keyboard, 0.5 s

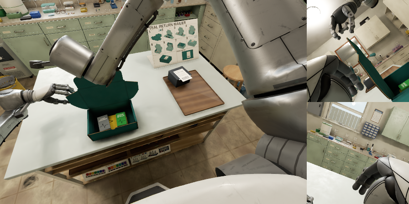R -298 326 433, -33 91 25, -19 -33 93, 41, tips 14 22 134, 25 79 136, 7 79 136, -11 44 71. L -421 515 436, 67 70 23, -66 71 -23, 30, tips 15 -27 134, 25 -74 135, 6 -74 135, -12 -74 131. Base. Head -19 51. Camera 1452, 0 78 63, 100 0 0

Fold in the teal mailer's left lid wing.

R> f23 s1 x11 thumb 1 7 0 index 0 -6 0 middle 0 -7 0 L> x1
